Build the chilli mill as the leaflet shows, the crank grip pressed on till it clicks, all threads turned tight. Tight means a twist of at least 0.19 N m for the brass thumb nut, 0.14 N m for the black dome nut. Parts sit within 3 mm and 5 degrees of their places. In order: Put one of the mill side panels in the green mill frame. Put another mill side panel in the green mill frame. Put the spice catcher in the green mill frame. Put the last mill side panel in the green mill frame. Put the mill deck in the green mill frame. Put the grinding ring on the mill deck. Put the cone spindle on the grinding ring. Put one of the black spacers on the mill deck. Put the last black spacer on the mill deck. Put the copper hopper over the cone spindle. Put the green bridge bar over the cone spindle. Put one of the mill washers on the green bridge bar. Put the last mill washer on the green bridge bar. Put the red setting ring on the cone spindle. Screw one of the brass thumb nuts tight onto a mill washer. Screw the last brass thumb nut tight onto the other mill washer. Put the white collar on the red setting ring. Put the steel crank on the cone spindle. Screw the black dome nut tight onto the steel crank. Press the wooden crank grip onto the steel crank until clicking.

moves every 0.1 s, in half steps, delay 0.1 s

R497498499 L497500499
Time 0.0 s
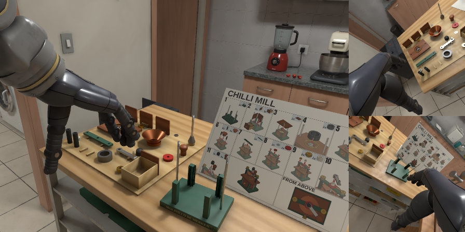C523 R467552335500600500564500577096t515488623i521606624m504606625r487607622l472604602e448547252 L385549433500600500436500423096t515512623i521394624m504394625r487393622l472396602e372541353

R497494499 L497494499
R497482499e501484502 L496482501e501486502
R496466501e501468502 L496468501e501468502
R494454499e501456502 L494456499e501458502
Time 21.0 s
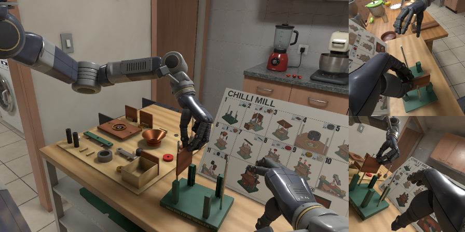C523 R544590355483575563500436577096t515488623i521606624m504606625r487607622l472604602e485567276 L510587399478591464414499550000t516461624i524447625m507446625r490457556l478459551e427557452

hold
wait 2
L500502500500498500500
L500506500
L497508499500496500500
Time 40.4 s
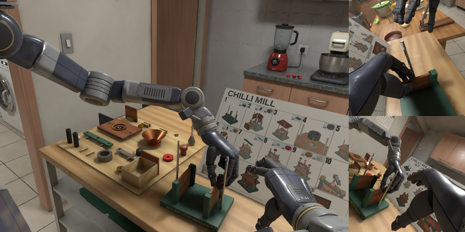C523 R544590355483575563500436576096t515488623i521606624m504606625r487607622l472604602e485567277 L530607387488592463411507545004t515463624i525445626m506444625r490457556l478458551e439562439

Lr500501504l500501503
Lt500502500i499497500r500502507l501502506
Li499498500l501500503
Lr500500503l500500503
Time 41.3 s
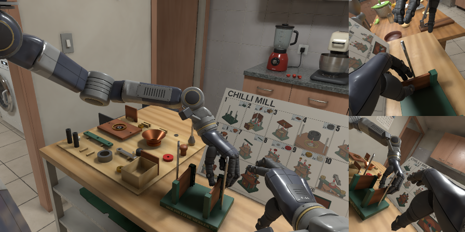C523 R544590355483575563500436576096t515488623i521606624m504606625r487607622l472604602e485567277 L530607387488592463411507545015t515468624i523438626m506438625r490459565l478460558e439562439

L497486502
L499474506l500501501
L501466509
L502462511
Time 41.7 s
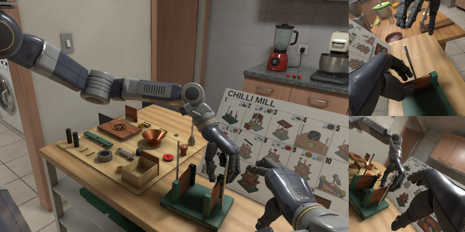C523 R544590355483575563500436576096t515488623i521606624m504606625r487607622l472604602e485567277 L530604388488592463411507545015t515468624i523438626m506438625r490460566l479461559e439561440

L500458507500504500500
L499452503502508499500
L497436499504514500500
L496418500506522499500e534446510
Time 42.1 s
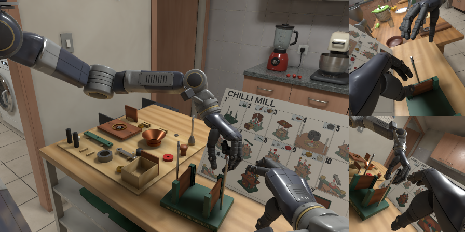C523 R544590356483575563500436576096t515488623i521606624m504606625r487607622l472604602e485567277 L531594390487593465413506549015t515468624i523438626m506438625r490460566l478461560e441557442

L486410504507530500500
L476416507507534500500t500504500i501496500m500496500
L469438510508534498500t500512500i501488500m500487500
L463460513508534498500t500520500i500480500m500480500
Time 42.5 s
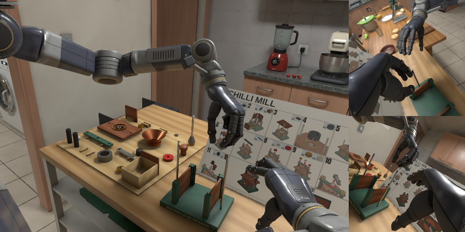C523 R544590355483575563500436576096t515488623i521606624m504606625r487607622l472604602e485567277 L528575391481595474426504568019t515470625i524436626m506436625r490460566l478461560e447546444

L460476515507534496500t500525500i500476500m500475500
L461484517509534495500t500527500i500474500m500474500
L457492517509534495500t500525498i500476498m500475500e499484510
L450496519507534496500
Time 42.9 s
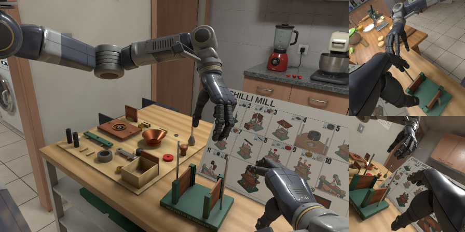C523 R544590355483575563500436576096t515488623i521606624m504606625r487607622l472604602e485567277 L520571394479596484444501583071t515496625i524410626m506410626r490460566l478461560e447542446

L447502521508534498500
L445506522508534498500
L444508523507534496500
L444506523507534496500
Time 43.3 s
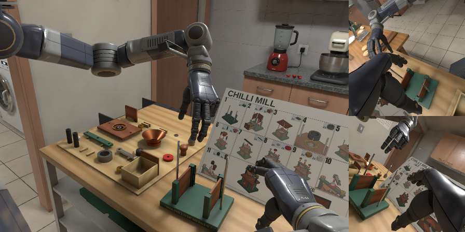C523 R544590355483575563500436576096t515488623i521606624m504606625r487607622l472604602e485567277 L509571399479598495467497595096t515512623i524395624m507394626r490460566l478461560e444541449

L444506523506534494500
L444508523505534492500e475504517
L444508523505534492500e472502520
L444506523505534492500e473504517
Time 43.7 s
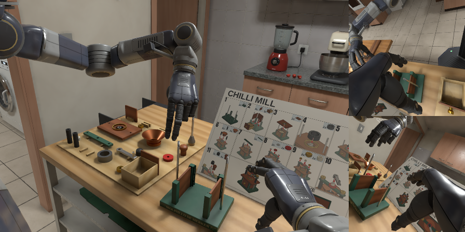C523 R544590355483575563500436576096t515488623i521606624m504606625r487607622l472604602e485567277 L497573405484599505493494600096t515512623i524394624m507394626r490460566l478461560e438543453

L445510522505534492500e472496520
L449514520503534493500e470486523
L455518518503534493500e474478523
L458522516502534492500e475480520
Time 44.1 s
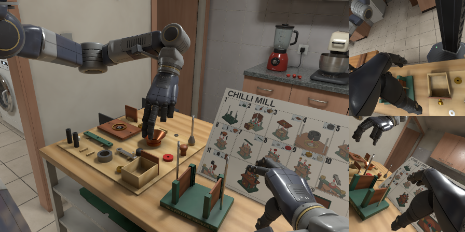C523 R544590356483575563500436576096t515488623i521606624m504606625r487607622l472604602e485567277 L486576410493599511519491598096t515512623i524394624m507394626r490460566l478461560e431542458

L460532515502534492500e475496513
L462542514502534492500e477496512
L466558514502532492500e474500511
L472570512502528492500e479514504
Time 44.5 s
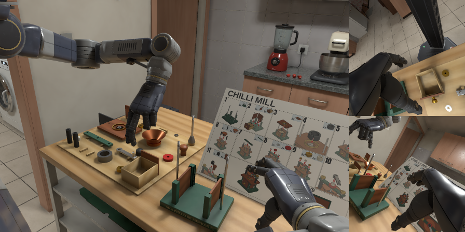C523 R544590356483575563500436576096t515488623i521606624m504606625r487607622l472604602e485567277 L477585414504599514546486588096t515512623i524394624m507394626r490460566l478461560e425540462

L483564506501522494500e488524496
L491548501500516496500e499518494
L497524499
hold
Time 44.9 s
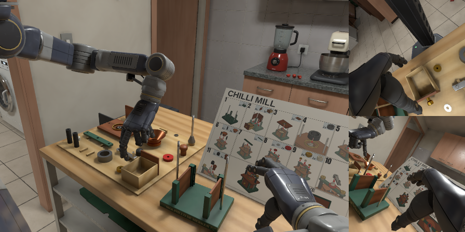C523 R544590356483575563500436577096t515488623i521606624m504606625r487607622l472604602e485567277 L474597416510599513558484580096t515512623i524394624m507394626r490460566l478461560e421544462

L497498499500500500500
L497498499
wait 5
L499524498
L499550498500498500500
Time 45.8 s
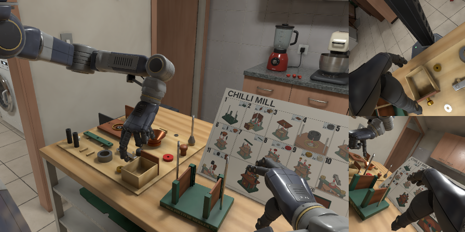C523 R544590356483575563500436577096t515488623i521606624m504606625r487607622l472604602e485567277 L474597415510599513558484580096t515512623i524394624m507394626r490460566l478461560e421544462

L499556498
L500548500500498500500t500491502i500507502m500504500
L499536498t500490502i500510502m500505500
L497526499t500491501i500508501
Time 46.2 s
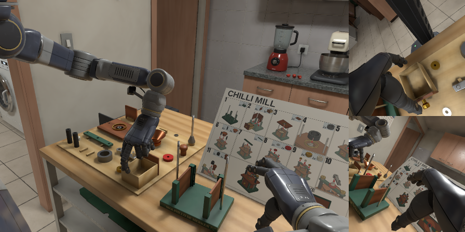C523 R544590356483575563500436577096t515488623i521606624m504606625r487607622l472604602e485567277 L475609415509599513557484580096t515510623i524396624m507394625r490460566l478461560e420549460

L497512499t500499500i500501500m500505500
Li500500501m500504500
Lt500497501i500502501m500499500
Lt501485502i500508501m500504500r500500499l500499499
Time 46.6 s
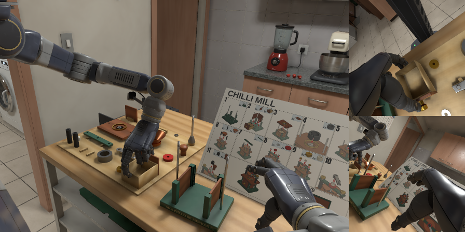C523 R544590355483575563500436576096t515488623i521606624m504606625r487607622l472604602e485567277 L475612415509599513557484580093t515508624i524399625m506399625r490460566l478461560e420551459

Lt501473502i499514501m500510500r500500497l501500497
Lt501465501i499518502m500516500l501499497
L497500499r500500497
Li499519502r500500497l501499498
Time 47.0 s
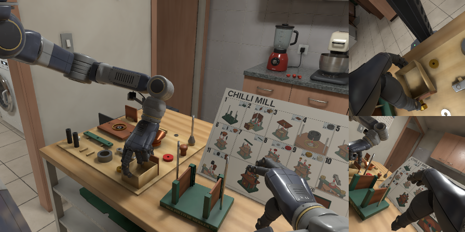C523 R544590356483575563500436577096t515488623i521606624m504606625r487607622l472604602e485567277 L475612415509599513557484580090t515505624i524400625m507399625r490460564l479461557e420551459

Ll500500498
Lr500500497l500500498
L497496499
L497478499500492500500r500499497l500499498e501486506
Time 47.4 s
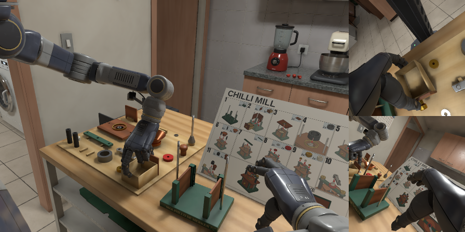C523 R544590356483575563500436577096t515488623i521606624m504606625r487607622l472604602e485567277 L475612415509599513557484580090t514505624i524400625m507400625r490460561l479460555e420551459

L499458498500482500500
L499440498500474500500
L499430498500468500500t502468500r500499498l500499498
L499426498500464500500
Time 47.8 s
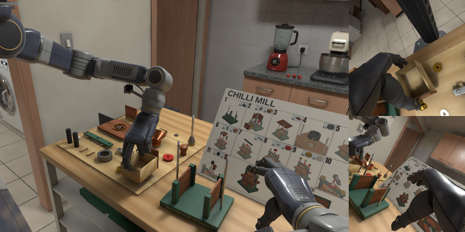C523 R544590356483575563500436577096t515488623i521606624m504606625r487607622l472604602e485567277 L475604415507599514547484587090t514505624i524400625m507399625r490459558l478459553e418548461

L499428498500464500500e488474515
L502430496500464500500r499499499
L506434494501464502500
L511440491501464502500
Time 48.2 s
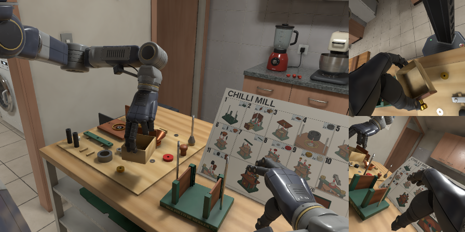C523 R544590356483575563500436577096t515488623i521606624m504606625r487607622l472604602e485567277 L475588415504599516521484596090t514504624i524400625m507399625r490459556l478458551e415543464

L516444488500464500500
L518454484500464500500
L517466485502464499500e508478505
L515474486502464499500
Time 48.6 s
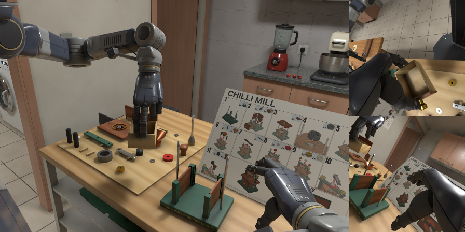C523 R544590356483575563500436577096t515488623i521606624m504606625r487607622l472604602e485567277 L478577413499599516497484599090t514504624i524400625m507399625r490458556l478458551e416539465

L516476488500462500500
L518478487500462500500
L519480486499464498500
L518480484499464498500
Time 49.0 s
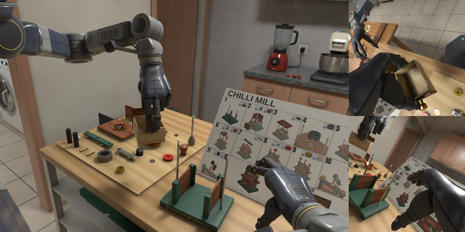C523 R544590356483575563500436577096t515488623i521606624m504606625r487607622l472604602e485567277 L483571410494599516466483593090t514504624i524400625m507399625r490458556l478458551e417536466

L520482483500464500500e514480501
L522484482500464500500
L523484481500464500500
L525484480500464500500
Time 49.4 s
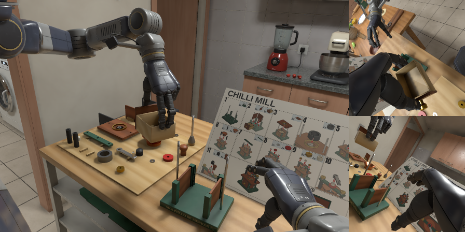C523 R544590356483575563500436577096t515488623i521606624m504606625r487607622l472604602e485567277 L488567406490599513442484580090t514504624i524400625m507399625r490458556l478458551e420532466

L526486482502464499500
L525486480502462499500
L525486480500462500500
L523486481500464500500e532476487
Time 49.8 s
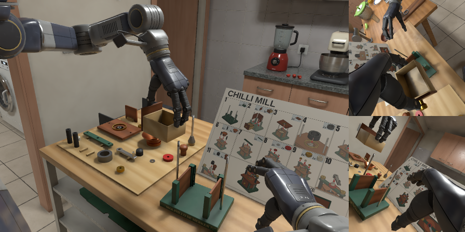C523 R544590356483575563500436577096t515488623i521606624m504606625r487607622l472604602e485567277 L493564403487599511424483563090t514504624i524400625m507399625r490458556l478458551e426528464

L523486481500464500500e532474487
L525486480500464500500e534474486
L526486482500464500500t503469500i498519502r500499500e538478481
L525486483500462500500e537478480
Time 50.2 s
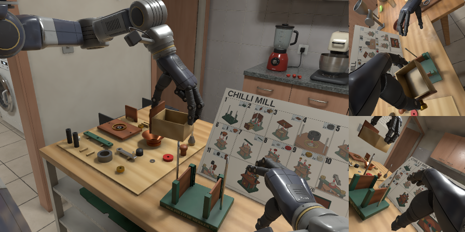C523 R544590356483575563500436577096t515488623i521606624m504606625r487607622l472604602e485567277 L500561398484599506408483536090t514504624i524400625m507399625r490458556l478458551e433523461

L523490481500462500500e537478477
L522492482501464497500e536480478
L518494484502464499500e535480474
L519496486500464500500
